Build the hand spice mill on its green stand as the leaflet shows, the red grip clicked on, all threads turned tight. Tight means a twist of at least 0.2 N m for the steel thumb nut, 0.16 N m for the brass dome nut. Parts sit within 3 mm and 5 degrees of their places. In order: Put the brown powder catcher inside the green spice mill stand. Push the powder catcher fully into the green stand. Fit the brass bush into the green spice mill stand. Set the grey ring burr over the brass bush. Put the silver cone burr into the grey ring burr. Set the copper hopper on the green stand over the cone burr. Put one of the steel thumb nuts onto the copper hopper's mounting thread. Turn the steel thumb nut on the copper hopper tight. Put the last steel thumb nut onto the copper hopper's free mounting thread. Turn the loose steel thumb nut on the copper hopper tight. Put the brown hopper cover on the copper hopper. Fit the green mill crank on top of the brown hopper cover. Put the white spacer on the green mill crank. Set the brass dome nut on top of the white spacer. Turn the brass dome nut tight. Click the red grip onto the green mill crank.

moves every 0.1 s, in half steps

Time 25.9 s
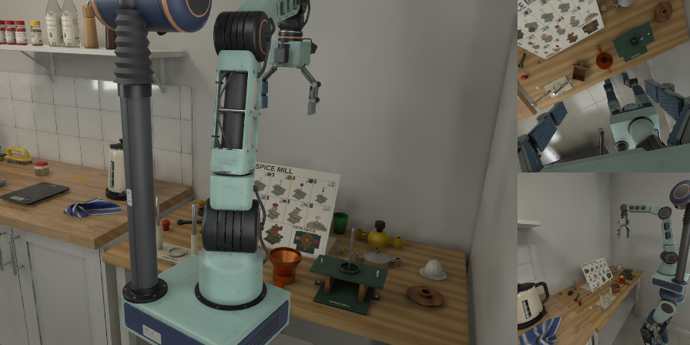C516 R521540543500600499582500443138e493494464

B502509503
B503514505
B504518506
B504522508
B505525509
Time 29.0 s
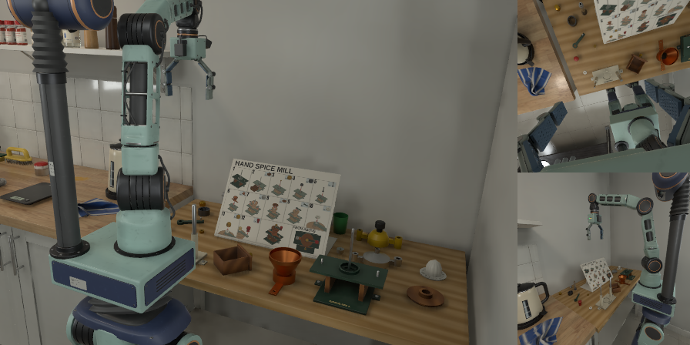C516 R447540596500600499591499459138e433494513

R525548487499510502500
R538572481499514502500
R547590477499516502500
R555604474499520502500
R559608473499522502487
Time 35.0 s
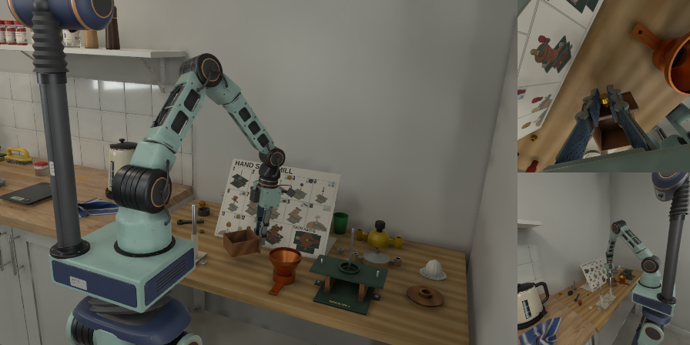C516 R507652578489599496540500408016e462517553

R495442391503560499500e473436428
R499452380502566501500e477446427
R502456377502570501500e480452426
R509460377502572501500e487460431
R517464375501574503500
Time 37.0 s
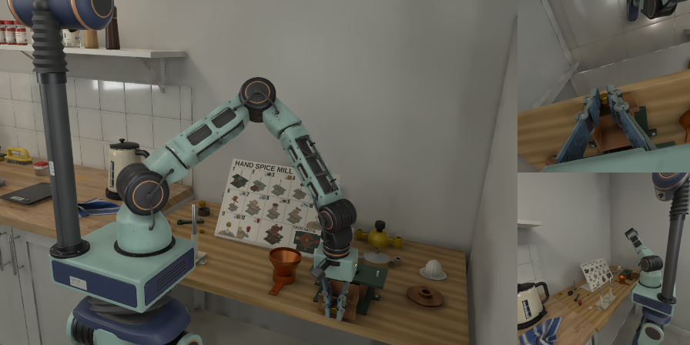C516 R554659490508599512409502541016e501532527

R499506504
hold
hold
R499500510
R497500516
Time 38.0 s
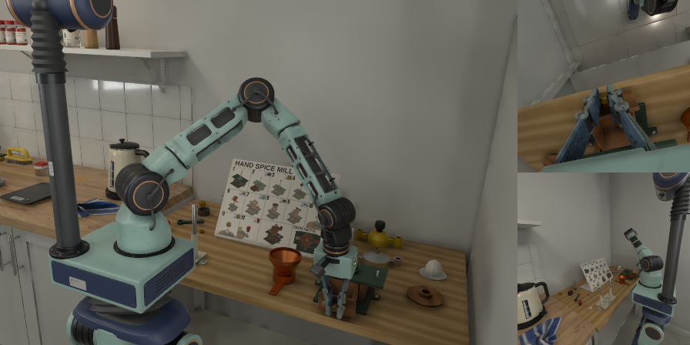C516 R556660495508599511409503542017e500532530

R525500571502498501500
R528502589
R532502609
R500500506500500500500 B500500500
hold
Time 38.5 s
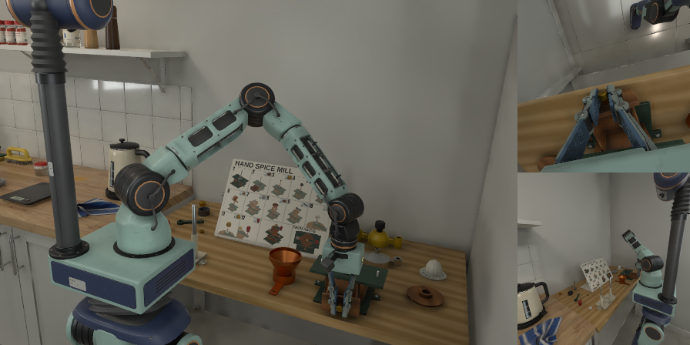C516 R558660495504600504408502539016e500536535

hold
hold
hold
R501498509
R501500504
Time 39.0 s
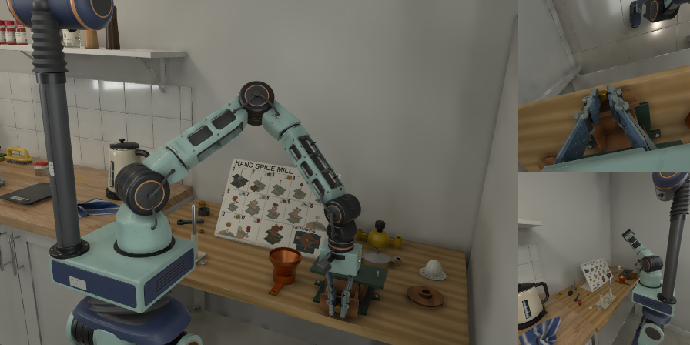C516 R558660495505600505408503540016e500535534

hold
R500500500503502499500
R490498491505502497500
R482498484509504497500
R480498483509504497500
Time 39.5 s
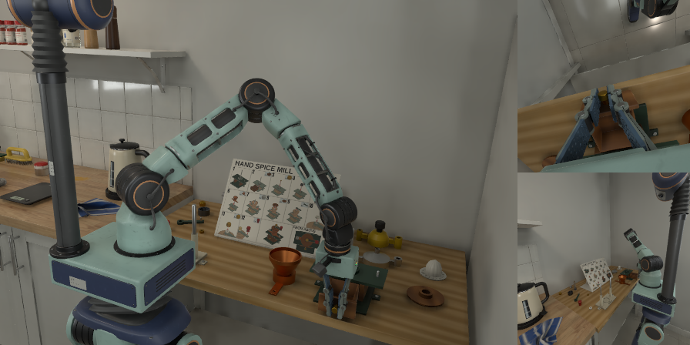C516 R555660493507599510409503542016e500532530

R483498486509502499500
R492498493504500499500
R497500497
hold
hold
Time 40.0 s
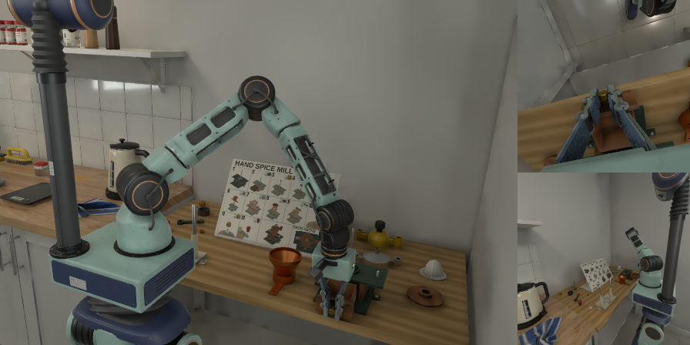C516 R553660492508599513409502542016e501531527

R501502503498500499500
R502502507497498497500
R501502509
R503500511
R508500520
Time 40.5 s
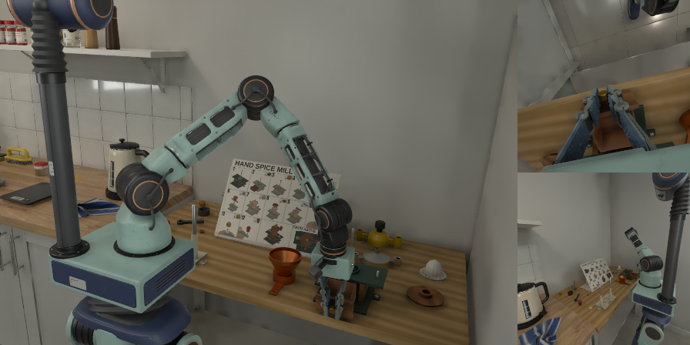C516 R554661494509599511409504541016e500530528

R514500530
R518500542
R526502563
R535502587
R543500607
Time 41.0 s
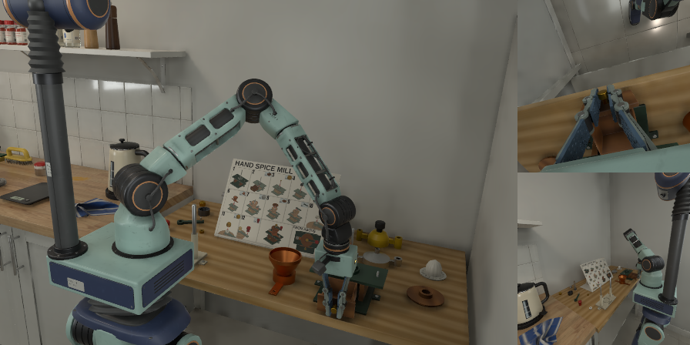C516 R555661495507600506409504540016e499533533

R503502505500500500500 B500500500
hold
hold
hold
hold
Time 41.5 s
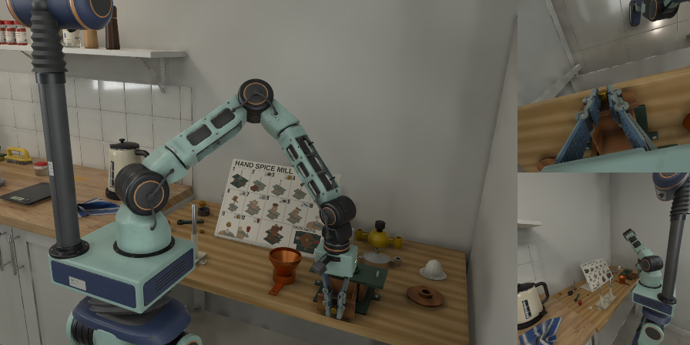C516 R555661495506600506408504540016e500533532

R503500505
R501500504
R499500502
R496498494505504497500
R492496487508504496500
R491494482508502496500
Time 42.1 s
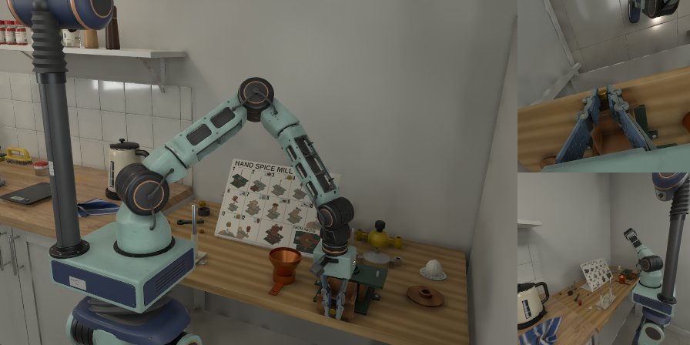C516 R554661494508599509409504542016e500531530

R492494485507502498500
hold
hold
R500500500
hold
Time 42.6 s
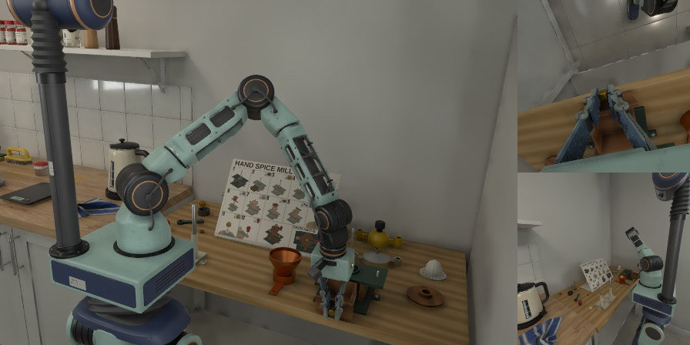C516 R553661492509599511410503543016e500530526

hold
R499500502497498497500
R501500504495498496500
R501500509
R505500512
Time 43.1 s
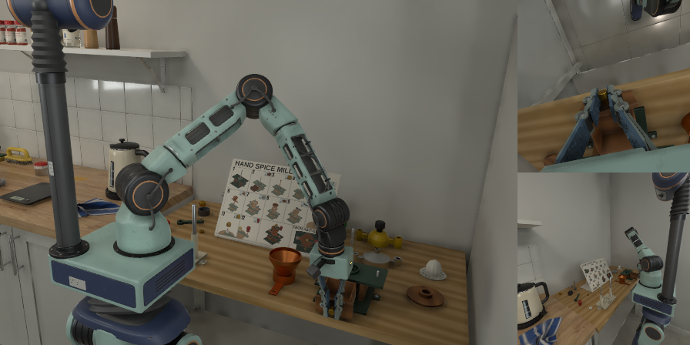C516 R554661494511599509409506542016e499530528

R509500518
R512500529
R518500542
R524502562
R531506586
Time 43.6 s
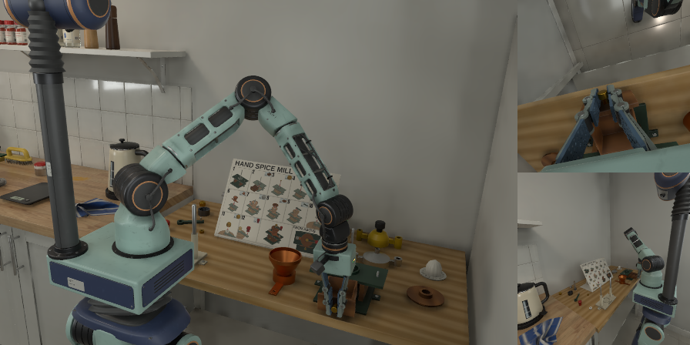C516 R556660495509599506409506541016e499531531

R539508607
R504504508499500502500 B500500500
hold
hold
R503500509501502498500
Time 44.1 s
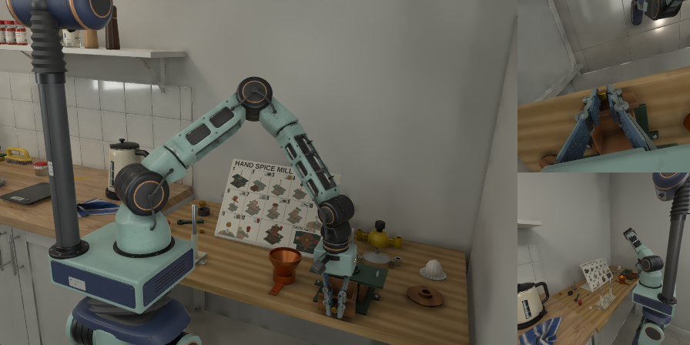C516 R556661495508600505408505540016e499532532

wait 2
R503500505
hold
R501500503
R500498500497504501500
R499496497492506504500
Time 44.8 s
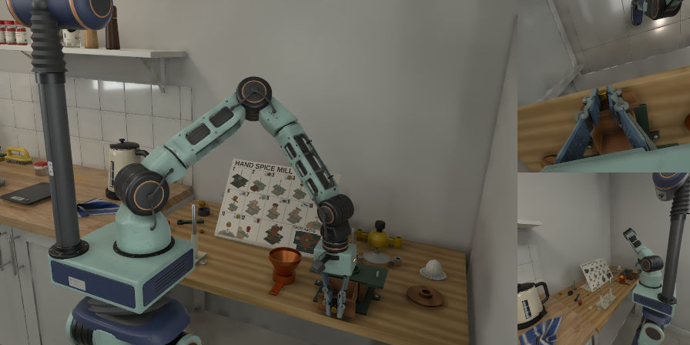C516 R556661495508600504409506541016e498532532

R497496495489506507500
R496496494492504506500
R498496493494504504500
R499498497497502501500
hold
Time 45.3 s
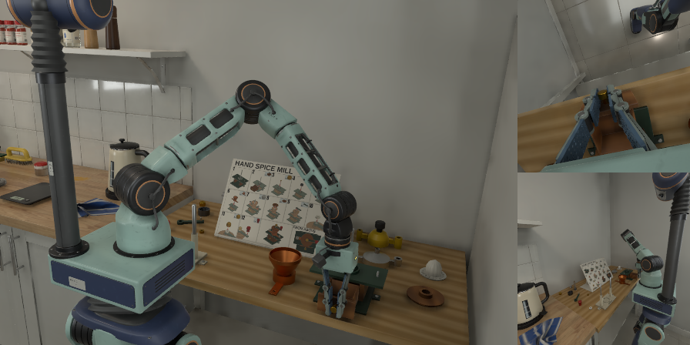C516 R555660494504600497410505544016e498534537

hold
R504500508
R507504517502500501500
R510504522
R511500525
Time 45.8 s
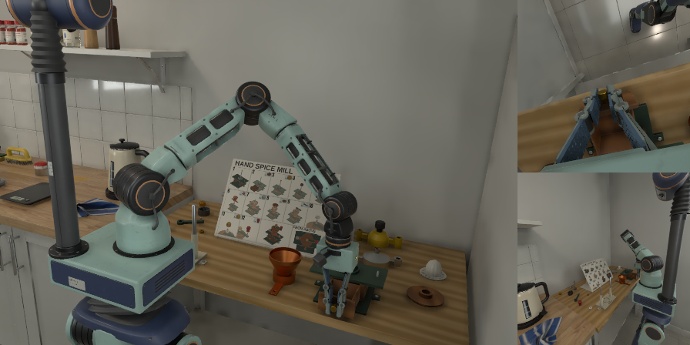C516 R555660496503600497411504545016e498535538

R519498538
R527500553
R533500561
R540502565
R542502564
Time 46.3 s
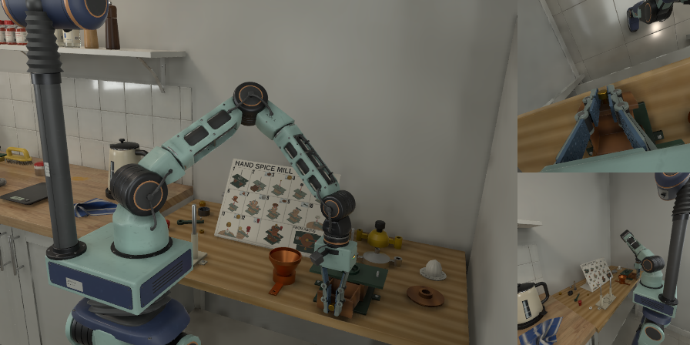C516 R554660497503600497413504548016e497536540

hold
R506506506499500502500 B500500500
hold
hold
hold
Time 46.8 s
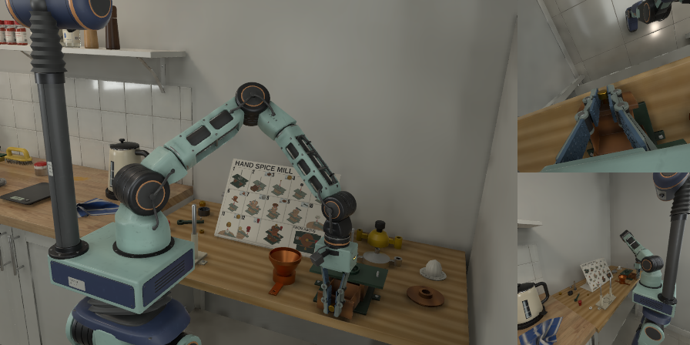C516 R555661497502600497413503550016e497536539

hold
R506500508
R504500506
R501500503
hold
R497498501498496499500
R496498499496496499500
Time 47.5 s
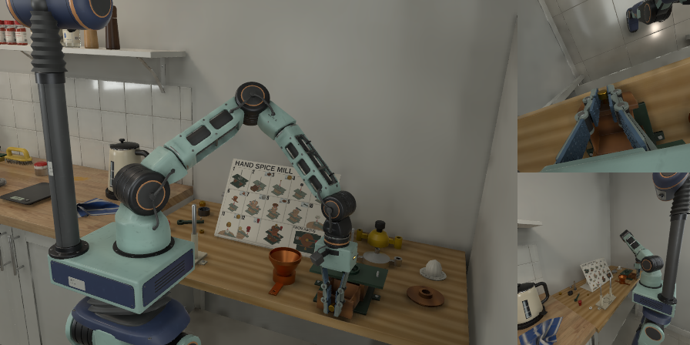C516 R554661497502600496413504549016e497536539

R492498498496496499500
R490498499497494501500
R493500502
hold
R499502504
R502502507498496499500
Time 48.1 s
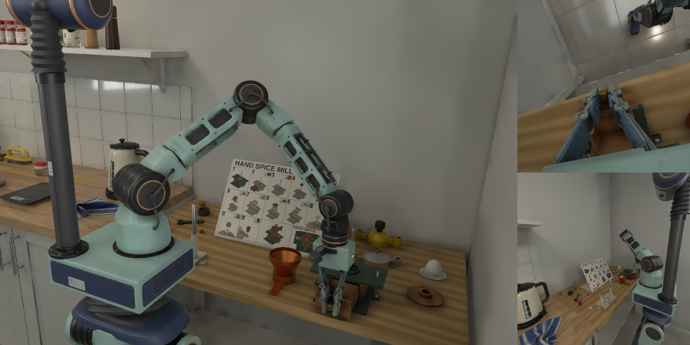C516 R553660497502600495412504547016e496535540

R505500510
R505500510500496500500
R504502508500496500500
hold
hold
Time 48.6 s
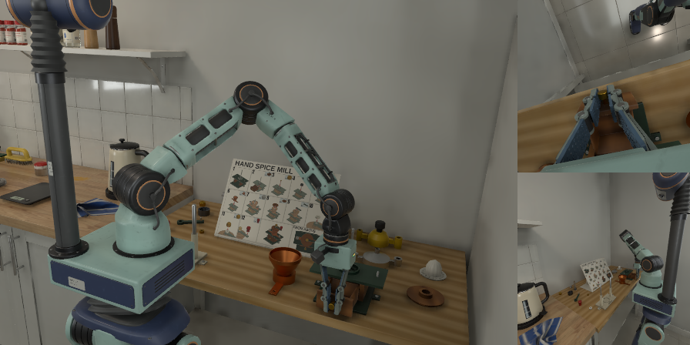C516 R554660498503600495411504545016e496535540

R503500503500494500500
R509500505500490500500
R513500511500490500500
R513500517498492499500
R513500523498494499500
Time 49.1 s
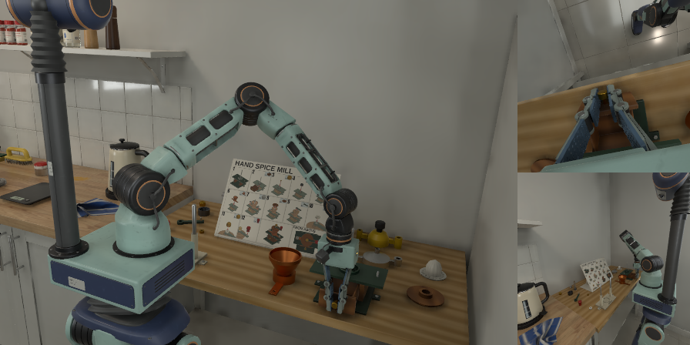C516 R557660500503600495408504539016e496536541

R514502528
R513502525500498500500
R508502520
R505502512
R501502504
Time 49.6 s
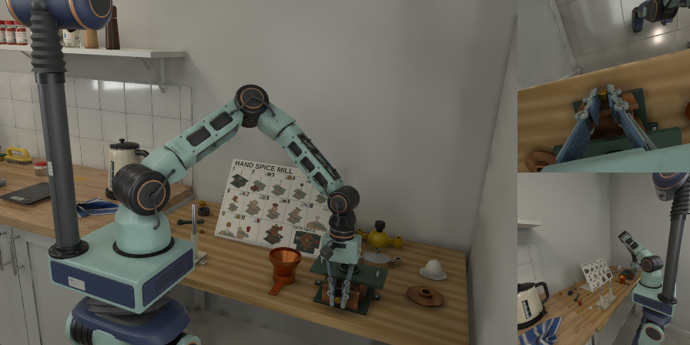C516 R560660506503600496408504538016e496538543

hold
hold
R500502500498498499516
hold
hold
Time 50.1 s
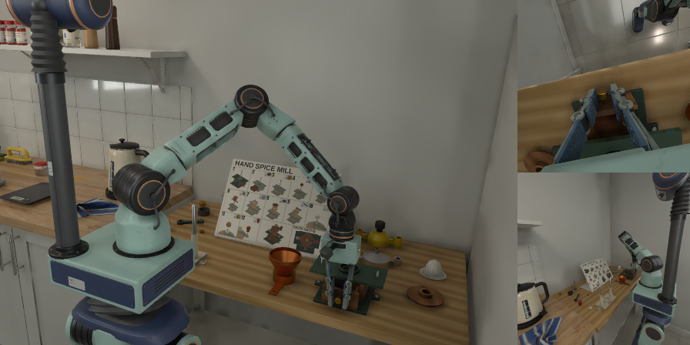C516 R560661506503600495407505538031e496538543

hold
hold
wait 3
R503498503512504502500
R506496508525506502500
R508496513526504498500
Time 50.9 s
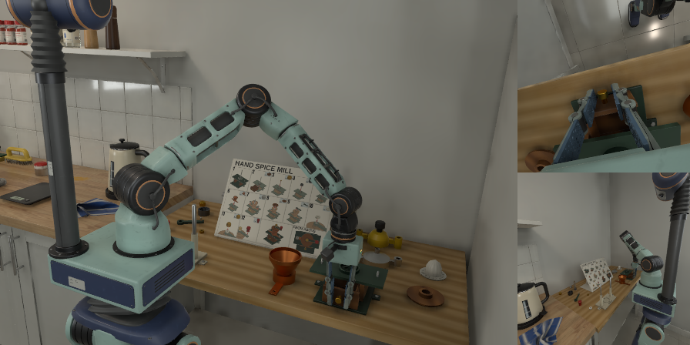C516 R560661507502600504408501540032e498537538

R510496522523502493500
R510498526518502491500
R511500525515500494500
R510500520509500497500
R509500518507500498500
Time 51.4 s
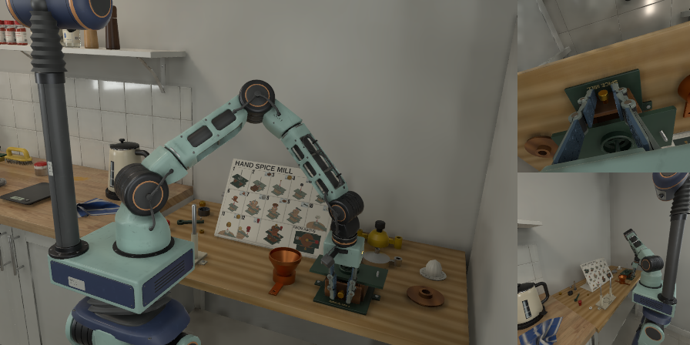C516 R563660512508598519409499541032e500533531

R506500513
R504502508
hold
hold
R496480494
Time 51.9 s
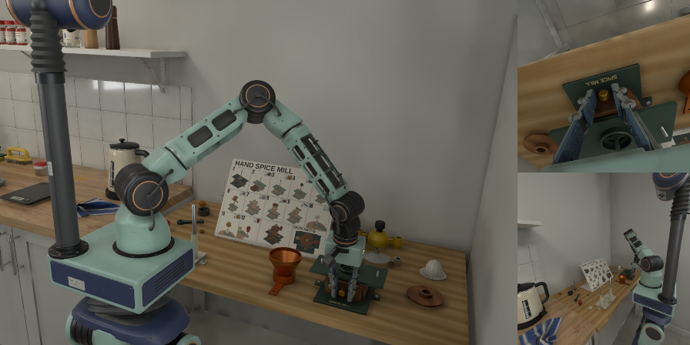C516 R564660514508598521409499541032e500533531

R493456489501500498500
R490436492499498497500
R482430509498490499500
R459434537494474498500e439450520
R432446560491460495500e421444529
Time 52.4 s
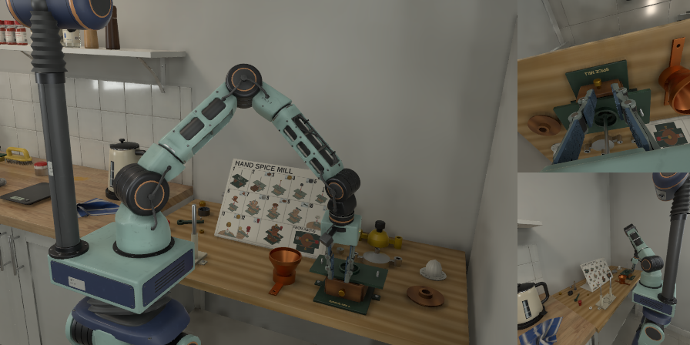C516 R561646515509598520407501536032e490522532

R411456578489448494500
R403468584487442494500
R401480590489438496500
R401486590489438496503
R402492588490440497500
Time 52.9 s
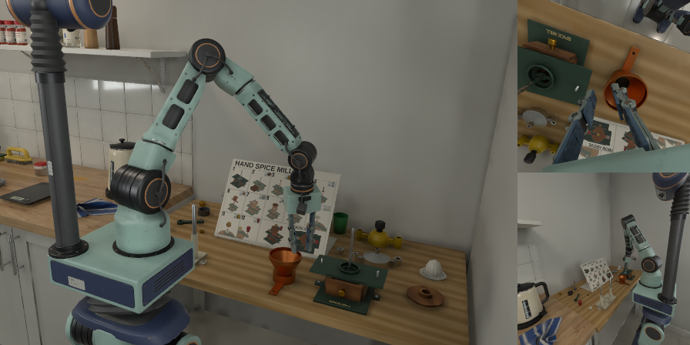C516 R534636540506599513403508478034e465508536

R401498590492440498503
R404504589492442498500
R401510590492442499500
R401512592494442500500
R403516591496442499503
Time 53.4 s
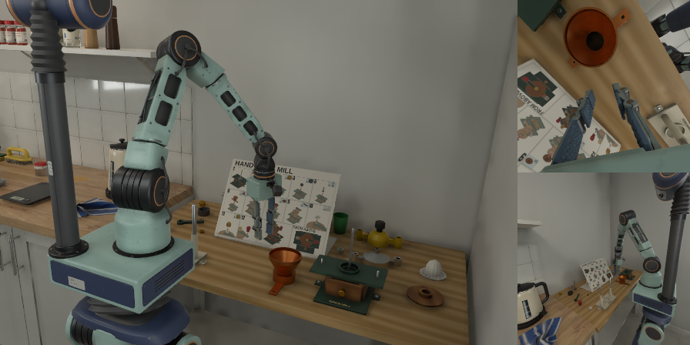C516 R507638565503600507430507429037e448504538

R405520591496442499500
R407522592496442499500
R408524594496442501500
R408524596496442501500
R410526597498442499500
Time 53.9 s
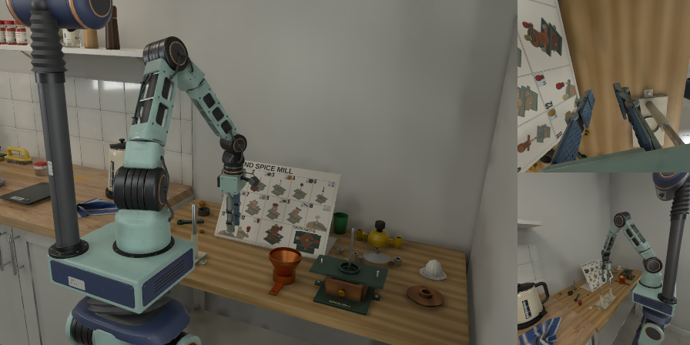C516 R481644590501600503478503402040e438508548

R413528598498444499500
R417532599497444501500e468544553
R420534598499446502500
R427538590499450502500
R440540575500458500500
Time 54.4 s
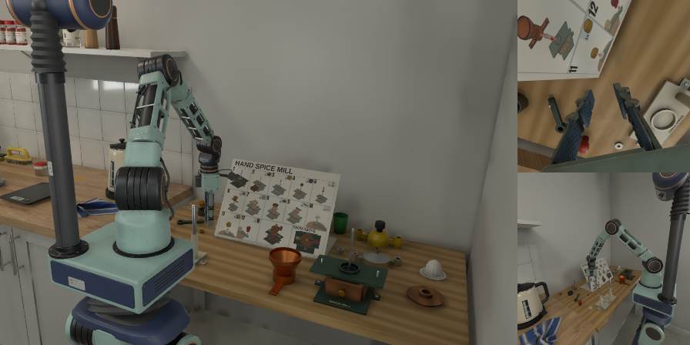C516 R459653617500600500530500405040e431521562

R461540550500474500500
R478534529502486501500
R494520513
R501506503502498501500
hold
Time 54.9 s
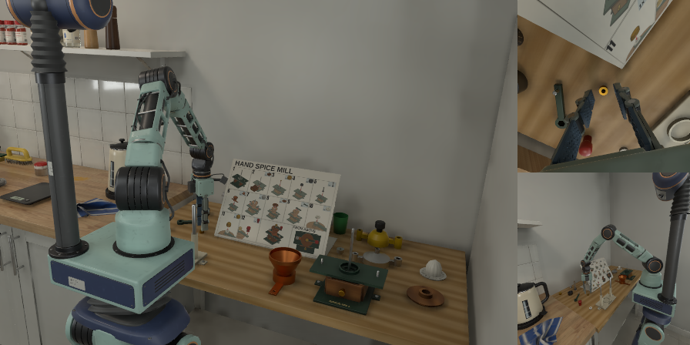C516 R453660625500600500543500410040e429528568

hold
R500500500
hold
R500504500
R497514501
R497520501
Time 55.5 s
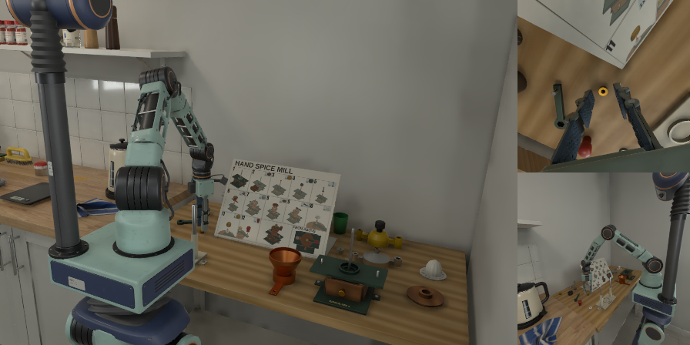C516 R453661625500600500543500410040e429528568

R497520501
R497512501
hold
hold
R500500500500500500460
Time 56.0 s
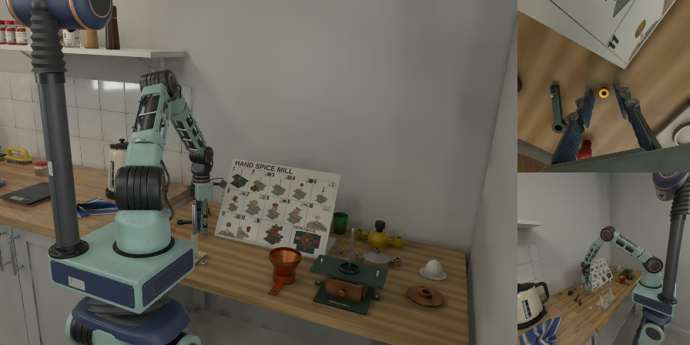C516 R453664625500600500543500410040e429530569

hold
hold
hold
hold
hold
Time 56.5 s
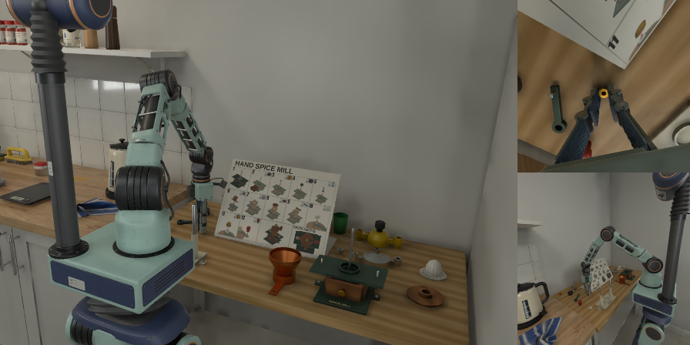C516 R453664625500600500543500410016e429530569

hold
hold
R501480498
R506458496
R521442480500504500500
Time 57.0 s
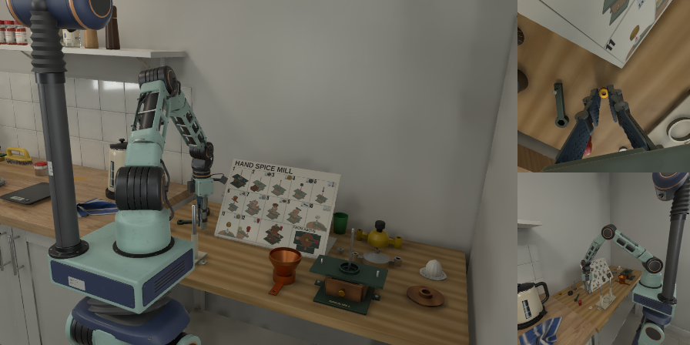C516 R454658624500600500543500410016e429527567

R541438463499510502500
R562438444499514502500
R577442430498518499500
R585448425498518499500
R588452423498518499500
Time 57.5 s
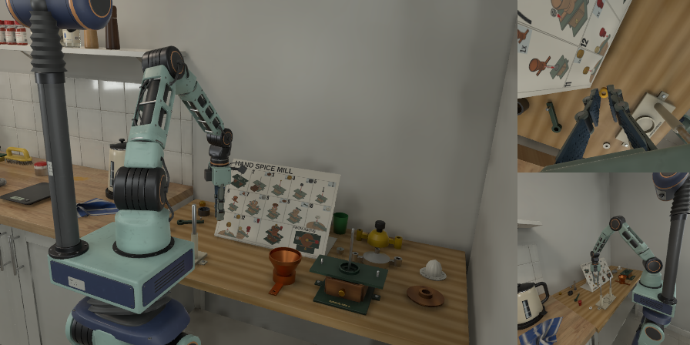C516 R473642606500600501529501404016e436513554

R590456422498520499500
R590458424498520499500
R594458425498520499500
R595458428500518500500
R597460428500520500500
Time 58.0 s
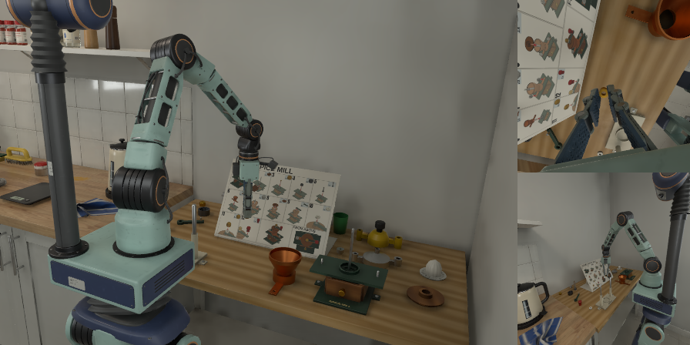C516 R495632588500600501512501401016e445505542

R597460428498520499500
R596460430498520499500
R599462429498520499500
R601462428501520498500
R598462431501518498500e533506494
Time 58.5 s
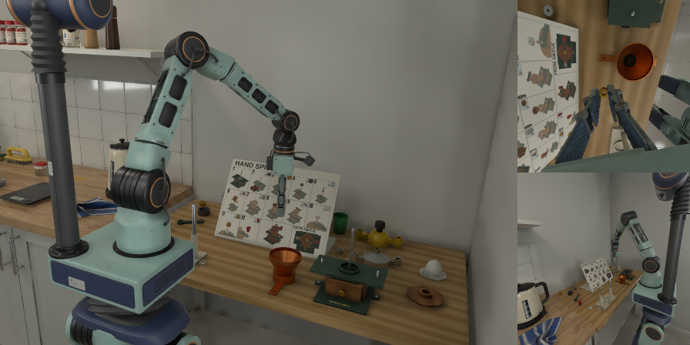C516 R522621568499600501493501400016e455504535

R599460429500518500500
R596464432498520499500
R601462430499520497500
R599462429501520498500
R597464428501520498500
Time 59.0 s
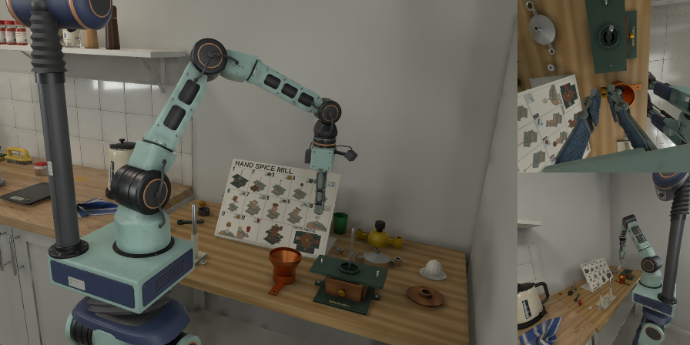C516 R551609546500600501473501404016e468508534

R596468430500518500500
R591476435500518500500
R579488444501516498500
R552506462501510498500
R530516478501506498500
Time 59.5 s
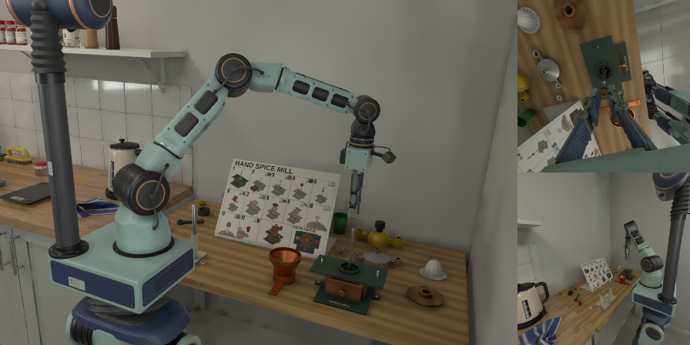C516 R571606531499600501460501408016e485517531

R513514492
hold
hold
R497508503
R494518504
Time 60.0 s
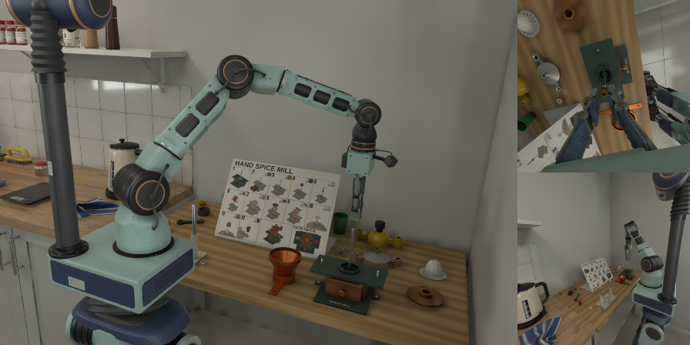C516 R572607531500600501460501409016e486518530

R494522504
R497520501
R500518500
R500516500
R500518500
